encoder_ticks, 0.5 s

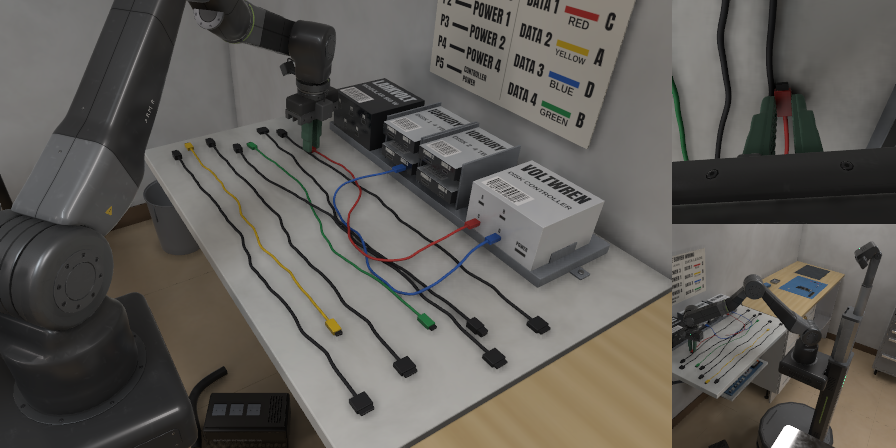R joints -38 59 55 4 65 -69, 608 364 18, -2 6 -100, 96 27 0, 13. Torso joints 490. Base. Camera 114 -567 575, 41 69 -59, 86 -51 1
1615,2715,2675,2092,2787,1262,13,490,0,0,2048

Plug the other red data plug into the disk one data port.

1615,2682,2708,2093,2781,1307,0,490,0,0,2048
